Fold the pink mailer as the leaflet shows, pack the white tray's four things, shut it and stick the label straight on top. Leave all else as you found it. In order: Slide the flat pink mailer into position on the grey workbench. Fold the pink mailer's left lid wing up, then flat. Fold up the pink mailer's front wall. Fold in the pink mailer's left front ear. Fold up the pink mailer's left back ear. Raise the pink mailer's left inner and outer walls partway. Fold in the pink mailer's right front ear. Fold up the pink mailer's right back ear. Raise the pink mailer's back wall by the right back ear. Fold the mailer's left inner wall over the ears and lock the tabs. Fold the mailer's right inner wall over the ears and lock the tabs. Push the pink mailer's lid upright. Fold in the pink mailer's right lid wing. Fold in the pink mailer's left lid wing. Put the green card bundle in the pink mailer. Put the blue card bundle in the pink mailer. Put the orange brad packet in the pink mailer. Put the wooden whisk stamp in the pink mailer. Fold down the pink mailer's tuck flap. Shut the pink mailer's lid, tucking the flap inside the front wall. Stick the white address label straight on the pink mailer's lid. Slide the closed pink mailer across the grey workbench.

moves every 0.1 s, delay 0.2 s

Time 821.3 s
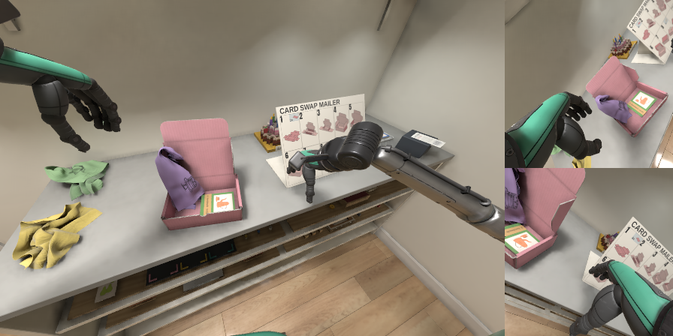C541 R536588335500600500472500596096t515489623i521604625m504605625r487605621l472604603e613562267 L432539317500600500490500401051t515486624i521420625m504419625r487419622l472417609e378543249 E494533

hold
R500500500
hold
hold
hold
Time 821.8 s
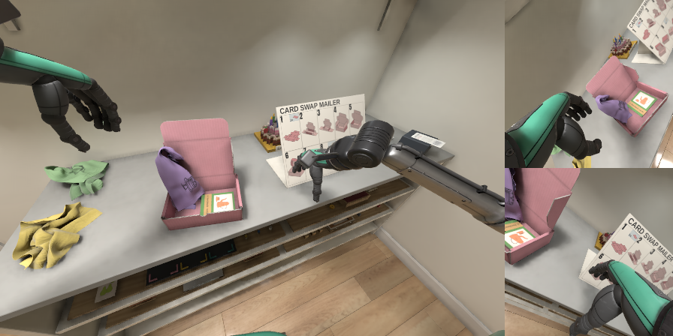C541 R538588336500600500472500596096t515489623i521604625m504605625r487605621l472604603e615561266 L432539317499600500490500401051t515486624i521420625m504419625r487419622l472417609e378543249 E494533

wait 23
B501496501
B502490501
B504482502
B505474503
B507467505
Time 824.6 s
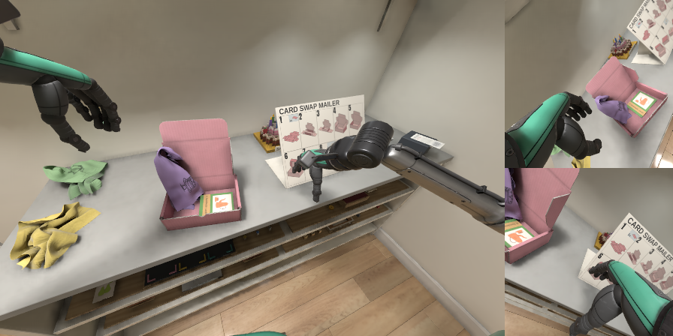C541 R539588336500600500472500596096t515489623i521604625m504605625r487605621l472604603e616561266 L432540317500600500490500401051t515486624i521420625m504419625r487419622l472417609e379543249 E494533

B508460506
B510454507
B511448508
B513443508
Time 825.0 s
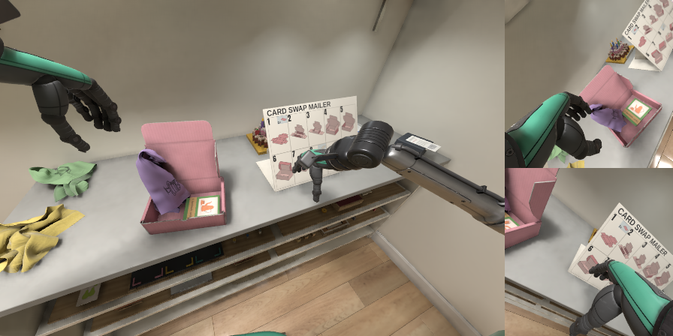C541 R539588336500600500472500596096t515489623i521604625m504605625r487605621l472604603e615561266 L432540317500600500490500401051t515486624i521420625m504419625r487419622l472417609e379543249 E494533

B514437509
B514433509
B515430510
B515429510
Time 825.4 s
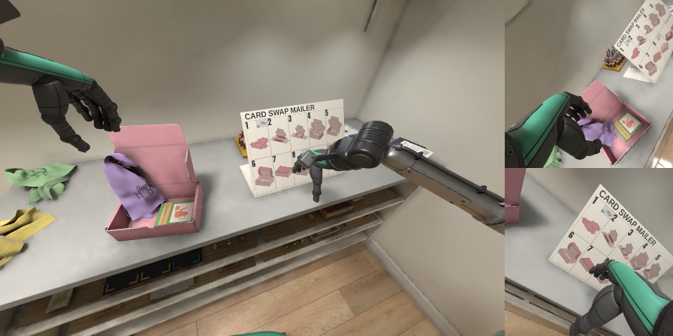C541 R538588336500600500472500596096t515489623i521604625m504605625r487605621l472604603e615561266 L432540317500600500490500401051t515486624i521420625m504419625r487419622l472417609e378543249 E494533

B516427510
B516426510
B516426511
B515428510
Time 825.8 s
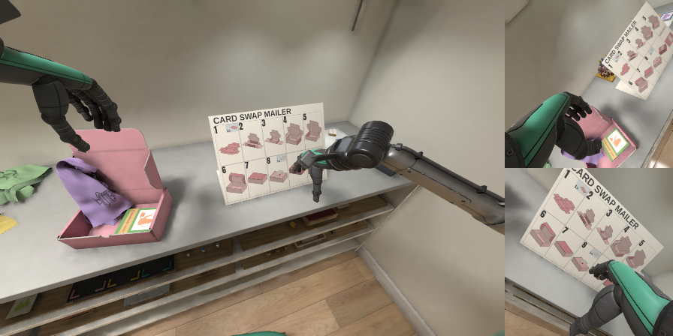C541 R538588336500600500472500596096t515489623i521604625m504605625r487605621l472604603e615561266 L432539317500600500490500401051t515486624i521420625m504419625r487419622l472417609e378543249 E494533

B515430510
B515432510
B514436509
B513440508
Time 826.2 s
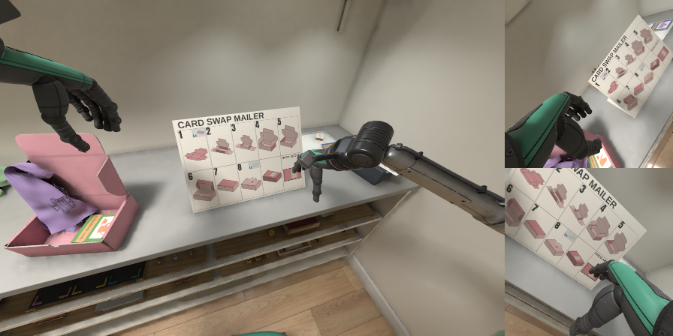C541 R538588336500600500472500596096t515489623i521604625m504605625r487605621l472604603e615561266 L432539317499600500490500401051t515486624i521420625m504419625r487419622l472417609e378543249 E494533

B512445508
B510451507
B509457506
B508464505
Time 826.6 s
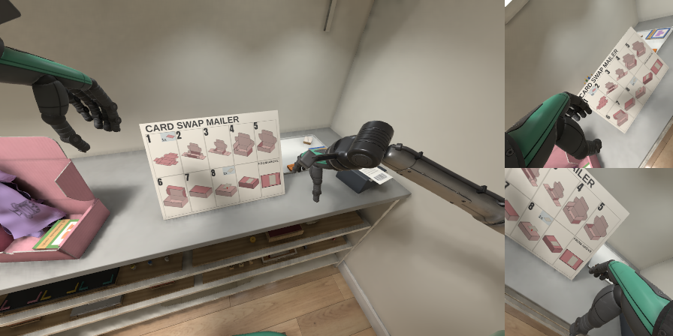C541 R538588336499600500472500596096t515489623i521604625m504605625r487605621l472604603e614561266 L432539317499600500490500401051t515486624i521420625m504419625r487419622l472417609e377543249 E494533

B506471504
B504478503
B503485502
hold
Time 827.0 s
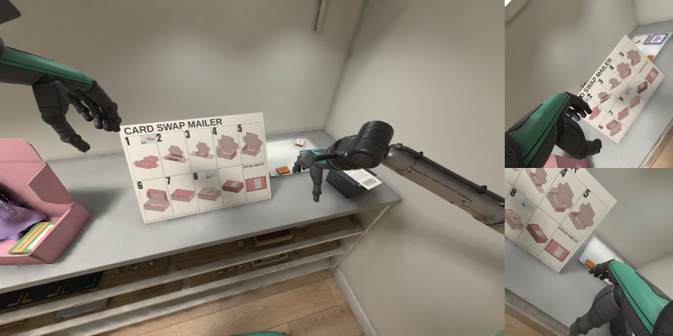C541 R538588336499600500472500596096t515489623i521604625m504605625r487605621l472604603e614561266 L432539317499600500490500401051t515486624i521420625m504419625r487419622l472417609e378543248 E494533

B504497503
B511494510
B520488517
B527484523
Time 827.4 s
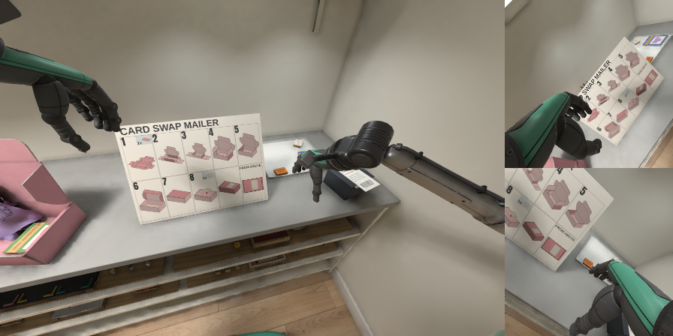C541 R539588336500600500472500596096t515489623i521604625m504605625r487605621l472604603e616561267 L432539317500600500490500401051t515486624i521420625m504419625r487419622l472417609e379543250 E494533

B533480528
B537478531
B538478532
B536479532
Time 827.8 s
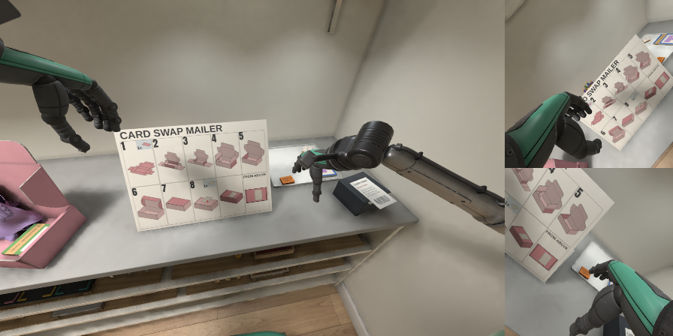C541 R538588336500600500472500596096t515489623i521604625m504605625r487605621l472604603e614561266 L432539317499600500490500401051t515486624i521420625m504419625r487419622l472417609e378543249 E494533

B533481529
B528484524
B521488517
B512492510
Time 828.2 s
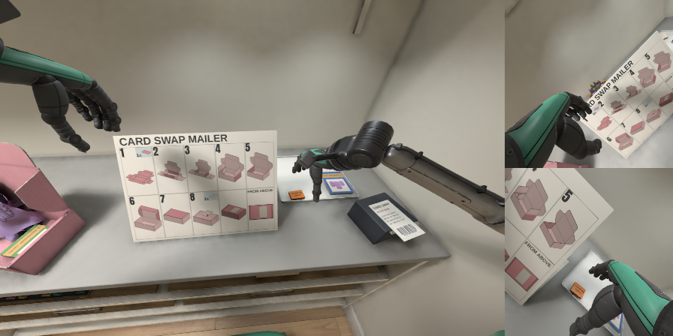C541 R538588335500600500472500596096t515489623i521604625m504605625r487605621l472604603e614561265 L432540317499600500490500401051t515486624i521420625m504419625r487419622l472417609e378543248 E494533

hold
hold
hold
hold
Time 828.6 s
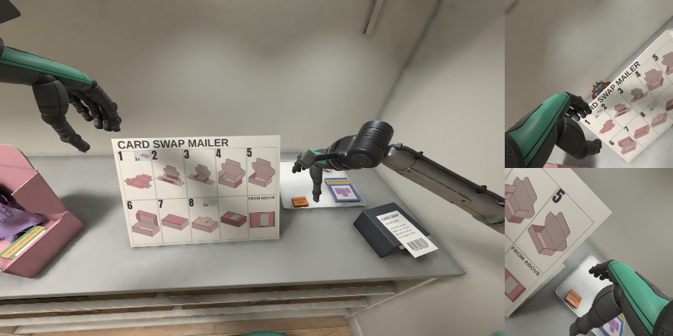C541 R538588336500600500472500596096t515489623i521604625m504605625r487605621l472604603e615561266 L432539317499600500490500401051t515486624i521420625m504419625r487419622l472417609e378543249 E494533

hold
hold
hold
hold
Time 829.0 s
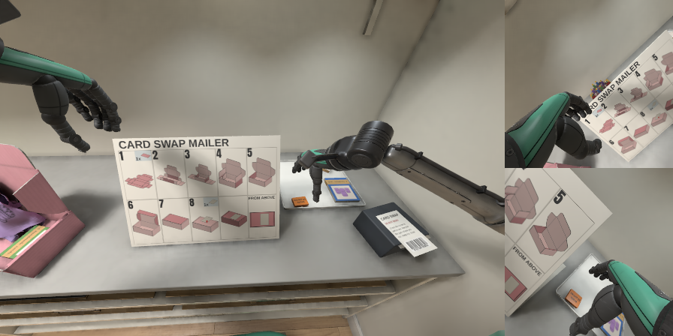C541 R538588336500600500472500596096t515489623i521604625m504605625r487605621l472604603e615561266 L432540317499600500490500401051t515486624i521420625m504419625r487419622l472417609e378543248 E494533

hold
hold
hold
hold
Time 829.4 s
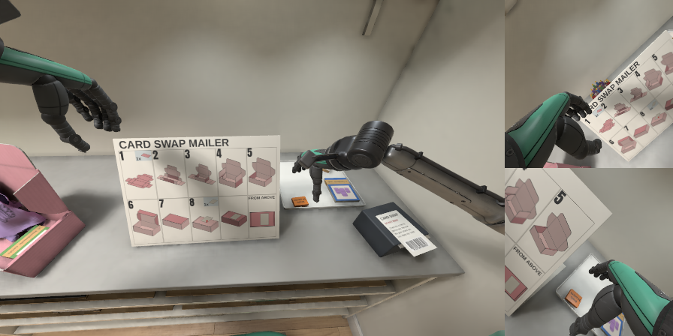C541 R538588336500600500472500596096t515489623i521604625m504605625r487605621l472604603e615561266 L432539317499600500490500401051t515486624i521420625m504419625r487419622l472417609e378543249 E494533

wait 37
R501500502500499500500t500502501i500498501m500498501r500497500l500498501
R505502510500496500500t500499500i500502500m500502501r500501500l500501499
R510503521500492500500m500502500r500502500
R514505532500487500500l500502499
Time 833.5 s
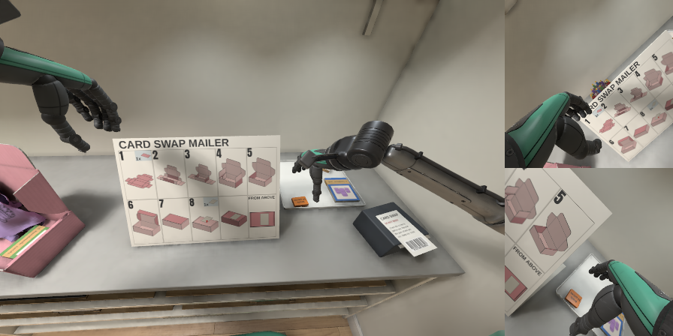C541 R539588336500600500471500596096t515490624i521604625m504604625r487604621l472602603e615561266 L432539317499600500490500401051t515486624i521420625m504419625r487419622l472417609e378543249 E494533

R517507539500483500500i500501500l500499501
R520507537501482500500t500499500l500500501
R522507531501481500500
R524506523501481500500
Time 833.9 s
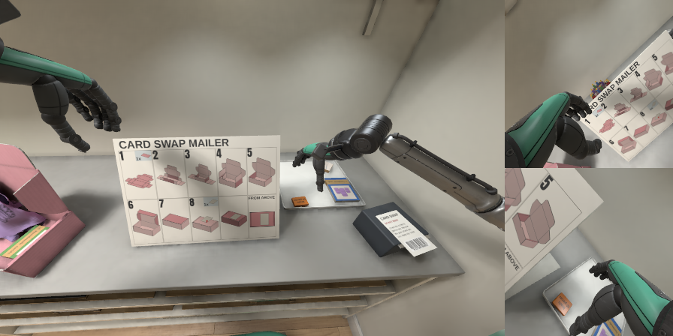C541 R545591350500600499452501588096t515488623i521606624m504606625r487607621l472604603e613561269 L432539317499600500490500401051t515486624i521420625m504419625r487419622l472417609e378543249 E494533

R525505516501481500500
R525505509500481500500
R525505504500481499500
R525504501500481499500
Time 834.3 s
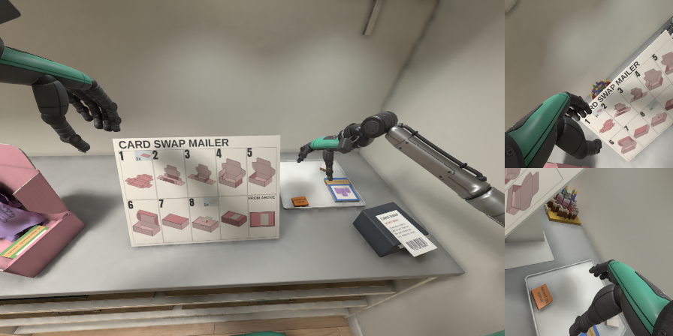C541 R554594359500600500430500572096t515488623i521606624m504606625r487607621l472603603e612561270 L432539317499600500490500401051t515486624i521420625m504419625r487419622l472417609e378543249 E494533

R526503499501481500500
R526504498500481500500
R526504497500481499500
R525504497500481499500
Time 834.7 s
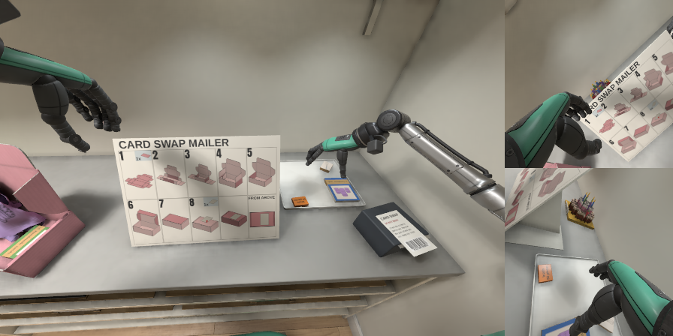C541 R565596359500600500413499550096t515488623i521606624m504606625r487607621l472603603e611561271 L432539317499600500490500401051t515486624i521420625m504419625r487419622l472417609e378543249 E494533

R525504497500481500500
R525504497500481500500
R525504497500481499500
R524504497499483499500
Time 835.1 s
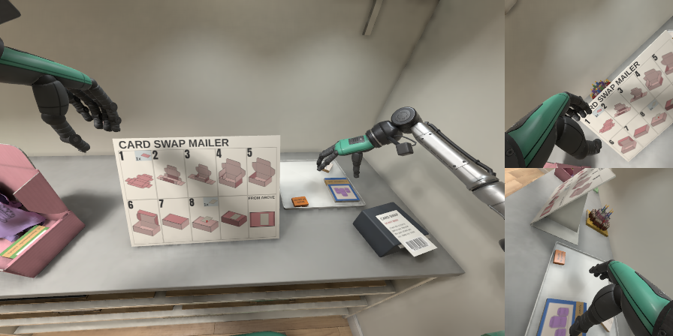C541 R575597358499600500403499525096t515488623i521606624m504606625r487607621l472603603e609560274 L432539317499600500490500401051t515486624i521420625m504419625r487419622l472417609e378543249 E494533

R520503498499485500500
R512502499500491500500
hold
R501500499
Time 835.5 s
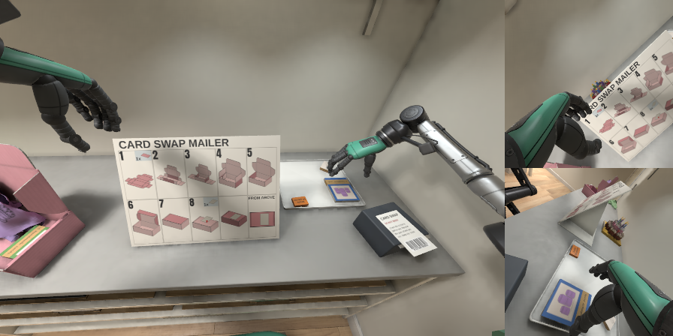C541 R585599357499600500400499502096t515488623i521606624m504606625r487607621l472603603e606559279 L432539317499600500490500401051t515486624i521420625m504419625r487419622l472417609e378543249 E494533

hold
R500501500t500502501i500498501m500498501r500498500l500501500
R499512500500498499500m500498501
R498523500500497500500m500499500
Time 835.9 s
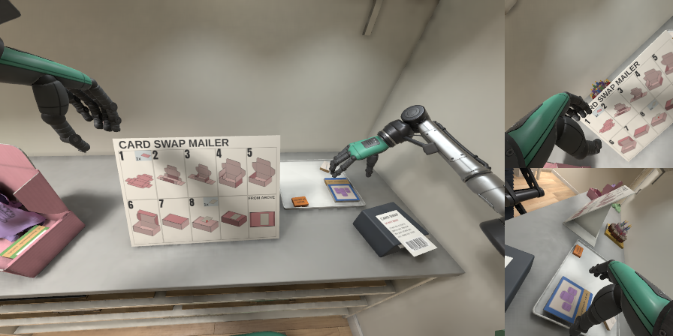C541 R585599357499600500400499501096t515488623i521606624m504606625r487607621l472603603e606559279 L432539317499600500490500401051t515486624i521420625m504419625r487419622l472417609e378543249 E494533

R498530499500496500500
R497530500500496500500
R498526500
R498519500500499500500
